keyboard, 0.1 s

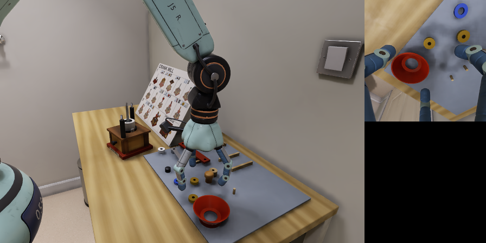R 49 326 442, -1 100 1, 74 0 68, 94, tips 0 -55 146, 48 27 147, -47 27 147. Base. Camera 428, 1 39 92, 100 -3 0

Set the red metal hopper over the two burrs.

> d7 f8 s11
